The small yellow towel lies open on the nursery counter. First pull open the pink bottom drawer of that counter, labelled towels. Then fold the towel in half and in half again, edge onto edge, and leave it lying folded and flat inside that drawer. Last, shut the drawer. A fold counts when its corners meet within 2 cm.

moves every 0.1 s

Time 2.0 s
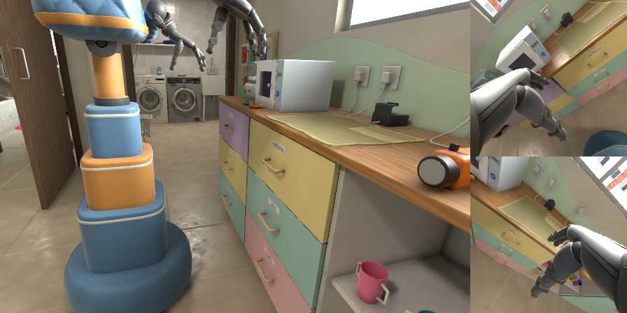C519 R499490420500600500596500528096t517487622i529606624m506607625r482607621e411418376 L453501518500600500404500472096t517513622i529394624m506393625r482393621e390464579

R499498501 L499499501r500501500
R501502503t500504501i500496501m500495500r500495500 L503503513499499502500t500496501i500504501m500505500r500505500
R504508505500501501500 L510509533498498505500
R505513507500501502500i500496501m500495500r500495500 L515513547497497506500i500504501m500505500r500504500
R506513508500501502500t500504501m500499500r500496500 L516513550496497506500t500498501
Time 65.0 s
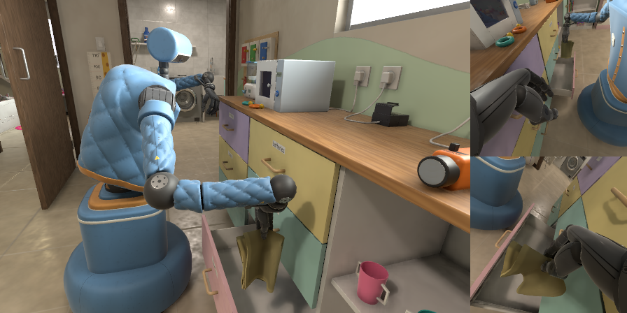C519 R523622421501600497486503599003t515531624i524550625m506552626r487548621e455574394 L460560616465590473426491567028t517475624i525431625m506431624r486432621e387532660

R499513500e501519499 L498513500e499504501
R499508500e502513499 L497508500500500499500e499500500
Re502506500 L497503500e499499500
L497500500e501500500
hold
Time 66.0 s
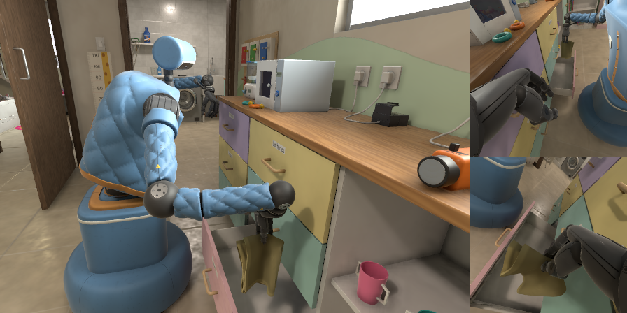C519 R523625421502600497486503599003t515531624i524550625m506552626r487548621e455579394 L460563616466590474426492567028t517475624i525431625m506431624r486432621e385530660

hold
hold
hold
hold
hold
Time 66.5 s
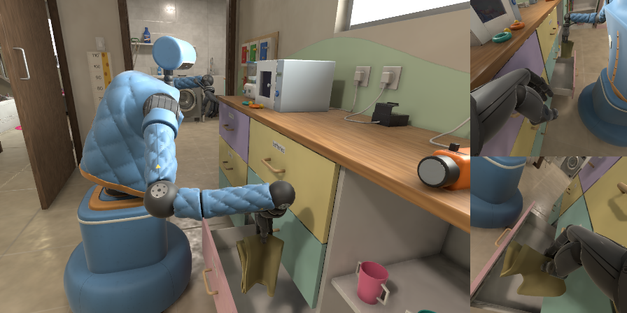C519 R523625421502600497486503599003t515531624i524550625m506552626r487548621e455579394 L460563616466590474426492567028t517475624i525431625m506431624r486432621e385530660

hold
hold
hold
hold
hold
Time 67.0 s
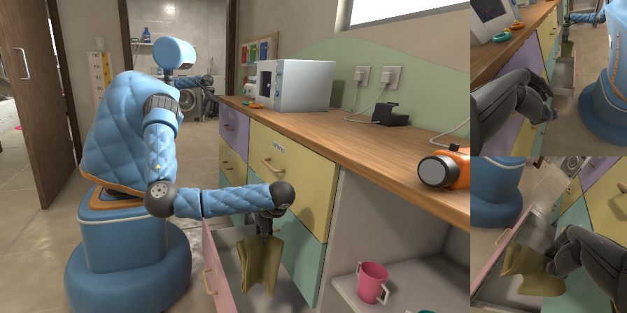C519 R523625421501600497486503599003t515531624i524550625m506552626r487548621e455579394 L460563616466590474426492567028t517475624i525431625m506431624r486432621e385530660

hold
R502496504498493499500
R504496508497487500500
R504509507498489500500
R502526504499494500500
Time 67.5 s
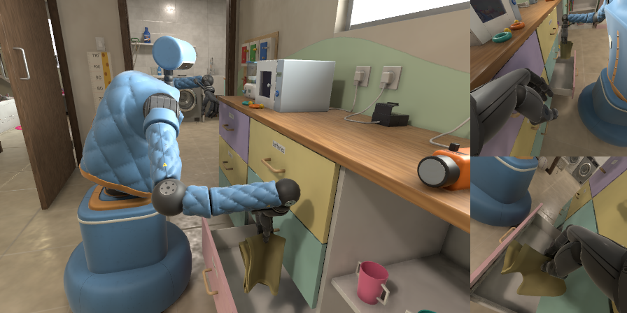C519 R525628423502600495473506596003t515531624i524550625m506551626r487548621e460578394 L460563616466590474426492567028t517475624i525431625m506431624r486432621e386530660

R500537503
R500541503
R499543503
R499543502501500500500
R500542503
